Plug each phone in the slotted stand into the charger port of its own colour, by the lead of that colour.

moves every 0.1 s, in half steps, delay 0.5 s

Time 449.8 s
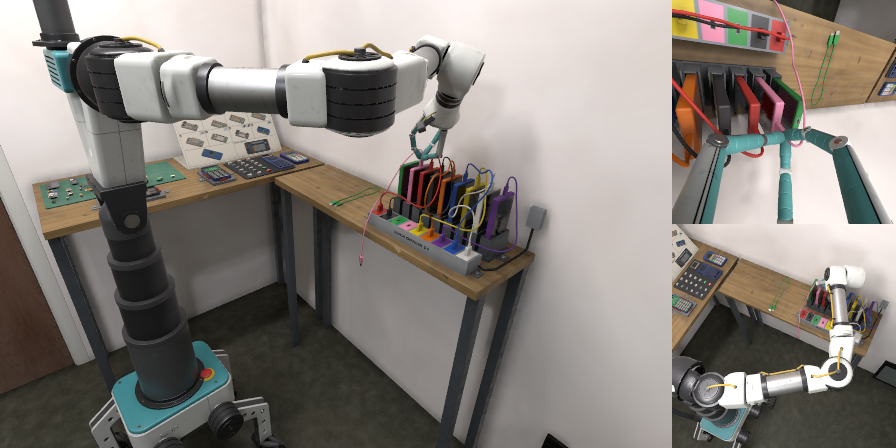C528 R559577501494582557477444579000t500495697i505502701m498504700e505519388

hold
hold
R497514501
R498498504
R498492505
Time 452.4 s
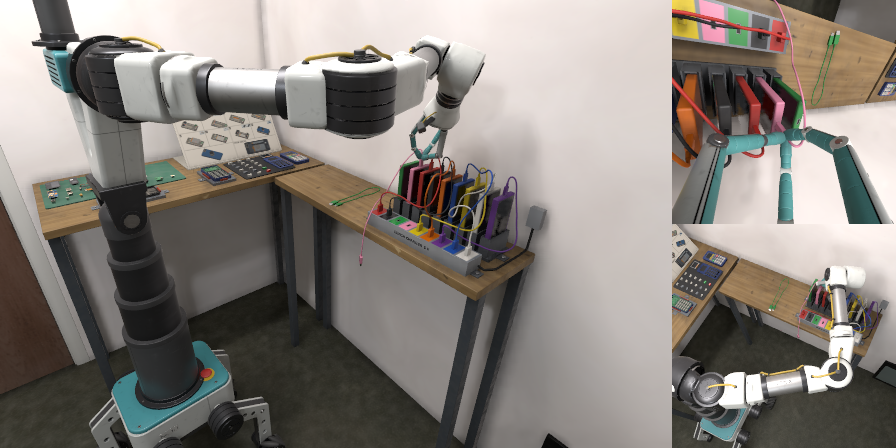C528 R559577501494582557477444579000t500496696i506502701m498504700e505520388

hold
hold
R499514502
R498500504e502492505
R499492506
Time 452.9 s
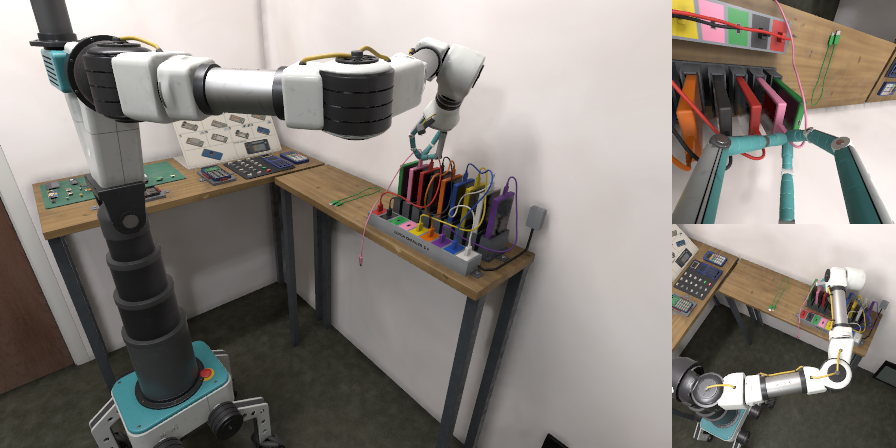C528 R558578500494582558477443579000t500498696i506505701m498507700e505520388

R497488507
R496488505
Rt500511495i473485486m522483487
Rt500506498i480489491m515488492
Rt500508497i477488489m517487490
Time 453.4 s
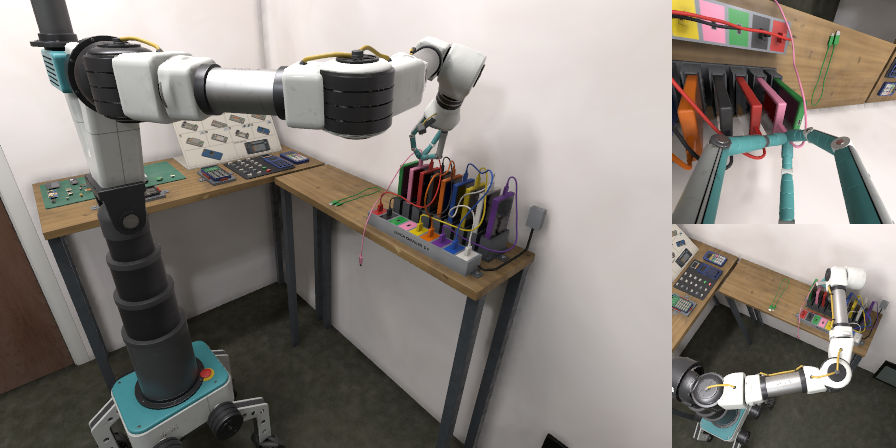C528 R559577500493582557477444579000t500497697i506504701m498506700e505519388

Rt500511496i475488488m520486489
Rt500513495i472486486m522485487
Rt500515494i470485484m525483485
Rt500516494i469484483m526483485
R496498500
